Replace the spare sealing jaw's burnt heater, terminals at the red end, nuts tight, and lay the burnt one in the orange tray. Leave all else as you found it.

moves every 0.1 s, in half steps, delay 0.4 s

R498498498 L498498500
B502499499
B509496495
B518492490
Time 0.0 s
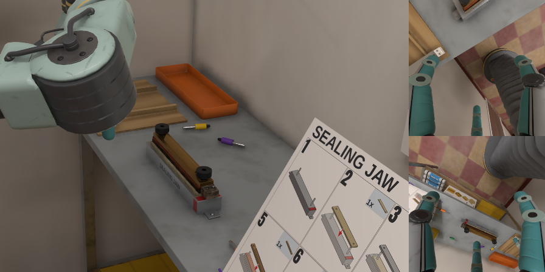C526 R462607484500600500456500590142t500418647i571541647m429541647e470569418 L444631565500600500544500410142t500582647i571459647m429459647e387573606

L504500498 B527488486
B535485482
B542482478
B547479475
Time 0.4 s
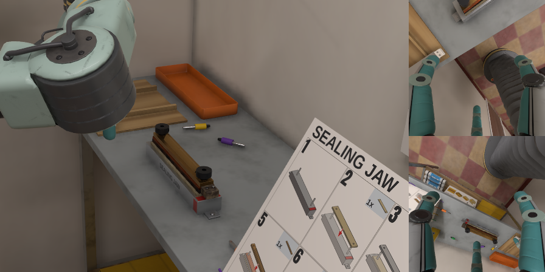C526 R463607484500600500457500590142t500418647i571541647m429541647e471569417 L446630565500600500543500410142t500582647i571459647m429459647e389573606

B550478473
B550478473
B550478473
B547478475
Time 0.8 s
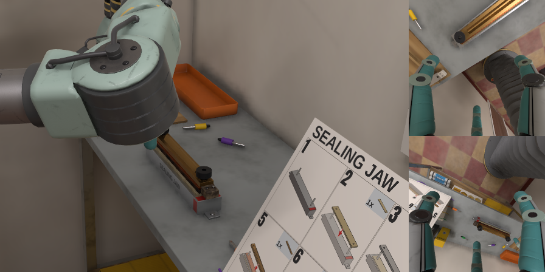C526 R481608478500600500462500593142t500418647i571541647m429541647e483569412 L468631560500600500538500407142t500582647i571459647m429459647e410573604

B543481477
B537484480
B531487483
B522490488
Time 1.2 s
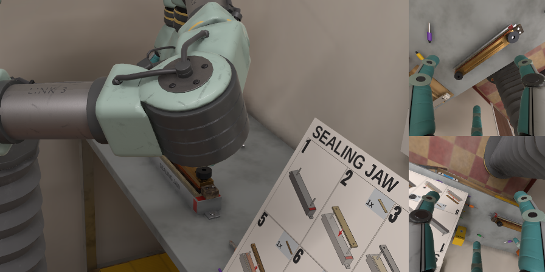C526 R503607468500600500469500595142t500418647i571541647m429541647e500569403 L496631551500600500531500405142t500582647i571459647m429459647e441573600

B513495493
hold
R491494505
hold
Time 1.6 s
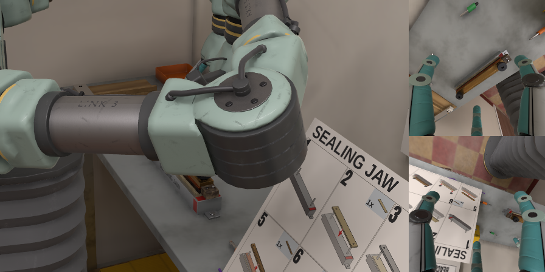C526 R518608460500600500475500597142t500418647i571541647m429541647e512569394 L516631543500600500525501403142t500582647i571459647m429459647e466573595

hold
hold
L504500498
hold
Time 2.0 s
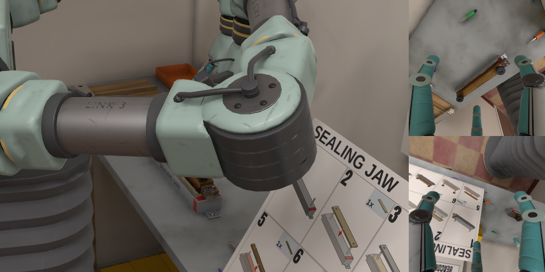C526 R519607459500600500475500597142t500418647i571541647m429541647e515569392 L518630542500600500525500403142t500582647i571459647m429459647e470573594

hold
hold
hold
hold
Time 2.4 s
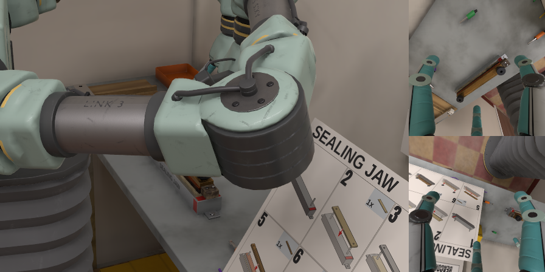C526 R520607459500600500475500597142t500418647i571541647m429541647e515569393 L519631542500600500525500403142t500582647i571459647m429459647e471573594

hold
R495502509t500507500i494496500m506496500 L492498503500506500500t500492500i493504500m507504500
R492506519500502500500t500512500i490494500m510494500 L483498508500516500500t500488500i489506500m511506500
R485514542500504500500t500511500i490495500m510495500 L468500520500532500500t500489500i490506500m510506500
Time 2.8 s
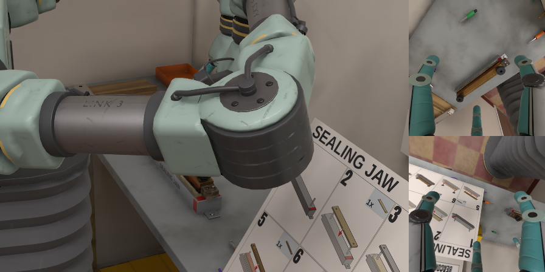C526 R519607459500600500475500597142t500418647i571541647m429541647e515569393 L518631542500600500525500403142t500582647i571459647m429459647e471573594

R479522563500508500500t500509499i491495499m509495499 L455500529500548500500t500491500i491505500m509505500
R474532588500510500500t500506500i491495500m509495500 L442502539500564500500t500494500i490506500m510506500
R469540604500512500500t500505500i491494500m509494500 L431502546500576500500t500495500i490506500m510506500
R465544615500514500500t500506500i490494500m510494500 L425502551500582500500t500495500i491506500m509505500
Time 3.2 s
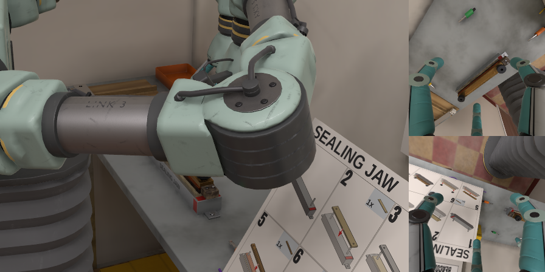C526 R519608461500600500476500597129t500427647i563536647m437536647e515569394 L517631543500600500519500402129t500572647i562464647m438464647e470573594

R463546619500514500500t500507500i490494500m510494500 L421502551500586500500t500493500i490506500m510506500
R463546619502514500500t500508500i490495500m510495500 L421502551500586500500t500492500i490506500m510506500
R465546617502514500500t500508500i490494500m510494500 L421502549500588500500t500492500i490505500m510506500
R465544615502514498500t500508500i490494500m510494500 L423502547500586502500t500492500i490506500m510506500
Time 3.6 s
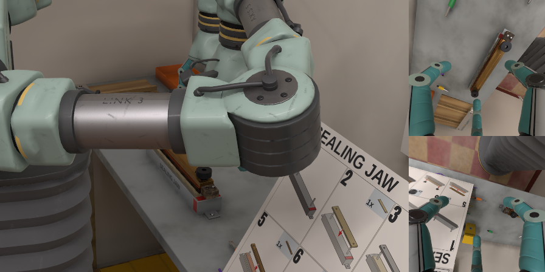C526 R515614477500600500482500598107t500436647i552530647m448530647e520573407 L507631550500600501480501402106t500564647i551471647m449471647e462571601

R466544612502514498500t500508500i490494500m510494500 L427502545500584502500t500491500i489506500m511506500
R467542604502512500500t500508500i489494500m511494500 L436506541500578502500t500491500i489506500m511506500
R474542593502512500500t500511500i489494500m511494500 L450512538500576500500t500489500i490506500m510506500
R485546578502512500500t500512500i495497500m505497500 L471524529500572500500t500488500i495503500m505503500
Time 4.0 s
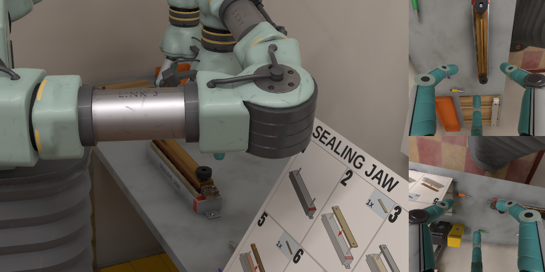C526 R509623498499600500491500600082t500445647i540523647m460523647e523580429 L494632559501600500433501425082t500555647i540477647m460477647e449570610

R495552563502510500500t500512500i496498500m504498500 L489534523500570500500t500488500i496502500m504502500
R507556543502508500500t500512500 L504540514502560502500t500494499i498501499m502501499
R513552527500508500500t500509497i486492495m514492495 L511538509502550500500t500490497i486508495m514508495
R516538514t500503500i499499500m501499500 L512528503500534500500t500496500i499500500m501500500
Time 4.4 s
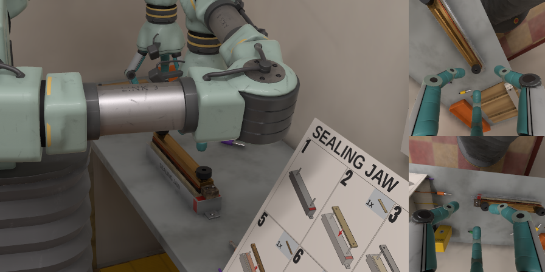C526 R504631517500600500499500600056t500457647i528516647m472516647e520586448 L483634567500600500406500465055t500543647i528484647m472484647e435570616

R511524505t500501500 L508518503500522500500t500493498i492505497m508505497
R504510502502502498500 Lt500499501i506497502m494497502
Lt500500501
Ri501501500m499501500
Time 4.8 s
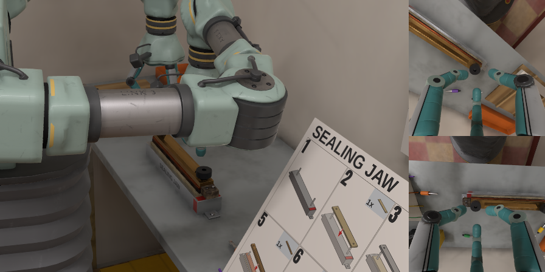C526 R505641525499600499504501600035t500471645i520512645m480512645e518592456 L484641570500600500400500500035t500531645i520488645m480488645e433572618

Li503498501m497498501
hold
hold
hold
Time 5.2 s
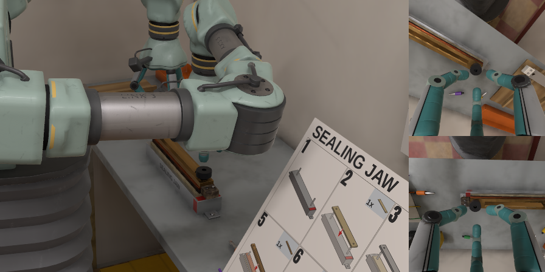C526 R507643525500600500505500600041t500471646i525514647m475514647e517594457 L485643570500600500400500507039t500529646i523487646m477487646e434573618

L498496496
R495494494 L497494494
hold
hold
L498496496
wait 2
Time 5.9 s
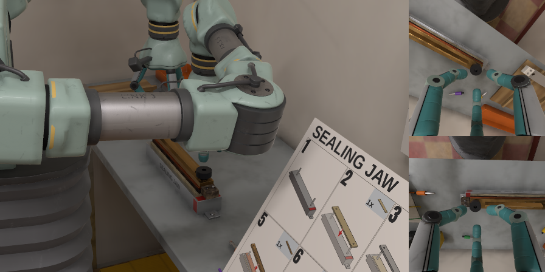C526 R506643525500600500505500600042t500471646i525515647m475514647e517594457 L485643570500600500400500507042t500529647i525486647m475486647e434573617

R500510496500504500500 L498508496500502500500
R500524496500510500500 L498522496500504500500
R501542494500520500500 L500542496500506500500
R502550496500524500500 L499552494500508498500
R502548496500522500500 L499546494500508498500
R500534496500516500500 L497534494
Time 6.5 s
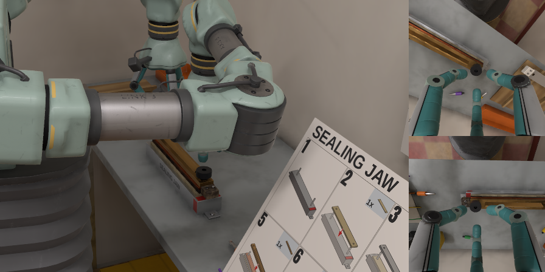C526 R506644525500600500506500600042t500471646i525515647m475514647e517594456 L485643570500600500400500507042t500529647i525486647m475486647e434573617

R500518496
Rt500503500i496498500m504498500 Lt500496500i496502500m504502500
Rt500511500i490494500m510494500 L498502498t500488500i491505501m511506500
Rt500511500i490494500m510494500 Lt500488500i491506501m511506500
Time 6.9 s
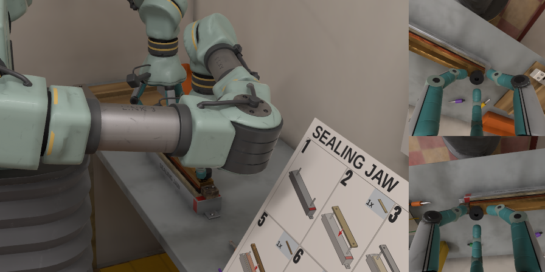C526 R507652525500600500519500598042t500471646i525515647m475515647e516601456 L485652569500600500401500512042t500529647i525486647m475486647e435577617

Rt500511501i490494500m510494500 Lt500488500i490506500m510506500
Rt500500499i497498498m503498498 L498502500t500497498i498501498m504503497
Rt500504497i493496495m507497495 Lt500493495i494503495m510508493
Rt500508494i488493492m512494492 Lt500488493i487507492m515512490
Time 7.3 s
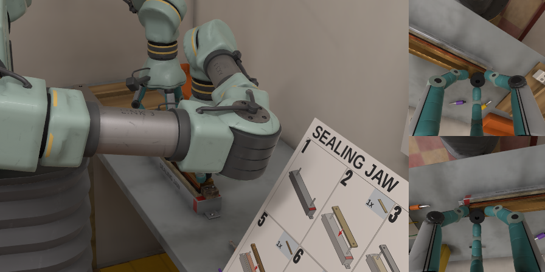C526 R507654524500600500522500598029t500477646i520511647m480511647e516603455 L485653569501600499401501512030t500522647i521488647m480489647e436578617

Rt500508496i489494494m510495494 Lt500489495i488506494m513510492
R498496496502492500500m509495496 L498496498500492500500t500491496i491504496m510509494
R498496496502450500500e502494500 L498496498500450500500i492503496
R498496498502402500500i490494495 L498498498500402500500
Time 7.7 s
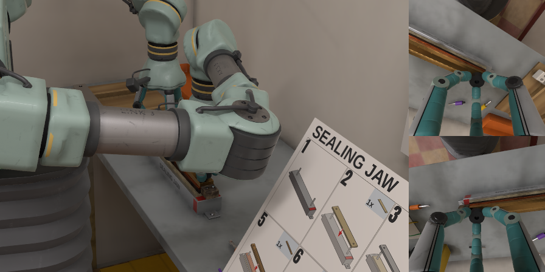C526 R507654525500600500522501598024t500479646i518510646m483509646e516603456 L485654569500600499401500512024t500520646i517490646m483489647e436578617

R500496498500368500500m510496495 L498498498500368500500
R500494498500356500500 L498496498500356500500
R500496498500354500500t500508496i489492494m512495494 L498498498500352500500t500490496i489504496m511511494
R500496498502352500500t500509496i487491493m513494494 L498498498500352500500t500489495i488505494m513512492
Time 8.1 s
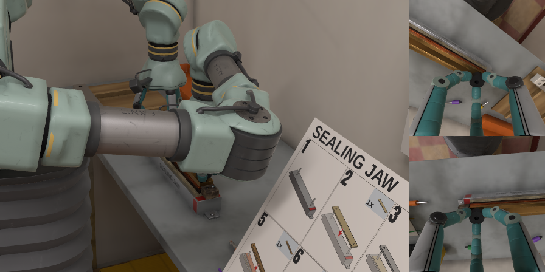C526 R507654524500600500506500600023t500480646i517510646m483509646e516603455 L485654569500600499400500497024t500520646i517491646m483489646e436579617

R500496496502352500500t500511495i486491492m514493493 L498498498500352500500t500488494i486506493m514513491
R500496498502352500500i485491492 L498498498500352500500
R500496498502352500500m514492493 L498498498500352500500
R498496498502352498500t500510496i486489492m515494493 L498496498498352500500i487506494
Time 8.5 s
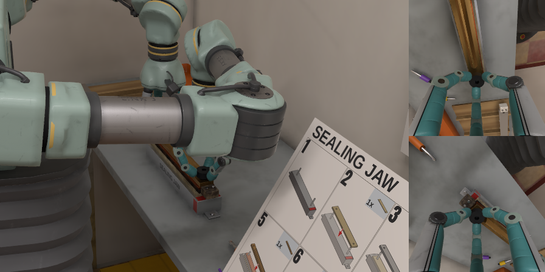C526 R507654525500600500428500570023t500480645i517510646m484509646e517596455 L485654569500600500438500422024t500520646i517491645m483489646e435583618

R498496498502352498500e499468508 L498498496498352500500
R498496498500352498500 L498498496500352500500
R500496498500352500500 L498498496500352502500
R500496498500352500500 L498496496500352502500
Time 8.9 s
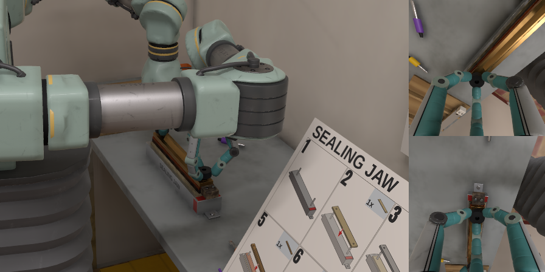C526 R507654524499600500401499487023t500481645i517511646m483509646e518589455 L485654569500600500522500402023t500519646i517490645m483489646e435587618

R500496498502352500500 L498498496500352500500
R500496498502352500500 L498498496500352500500e500520498
R500496498502352500500 L498498496500352500500
R500496498502352500500 L498498496500352500500
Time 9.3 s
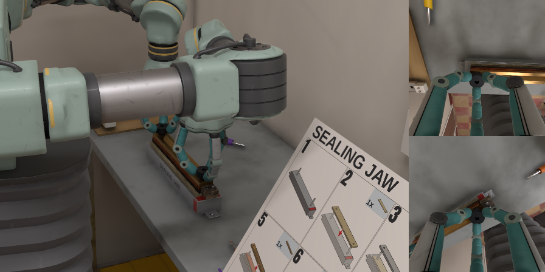C526 R507654524500600500448499415023t500481645i517510646m483509646e518582456 L485654570500600500590500457023t500520646i517490645m483490646e434592618

R500496498502352500500e496482504 L498498496500352500500
R500496498502350500500 L500498496500352500500
R498498500502350500500 L500498496500352500500
R498496500502352500500 L500498498498352500500
